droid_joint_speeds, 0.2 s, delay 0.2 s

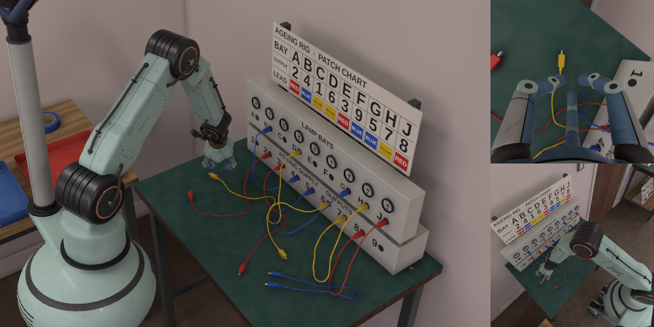R joints -21 45 107 82 11 -52, 498 260 842, 25 34 -91, 97 -15 21, 25, tips 0 -21 147, 18 10 147, -18 10 147. Torso joints 312. Base. Camera -317 -1074 2090, 44 64 -63, 82 -57 0

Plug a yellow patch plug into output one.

[0.29, 0.29, -0.45, -0.59, 0.86, -0.63, 0.83, 0.000, 0.000, 0.000, 0.000, 0.000, 0.000, 0.000, 0.000, 0.000, 0.000, 0.000, 0.000, 0.00]
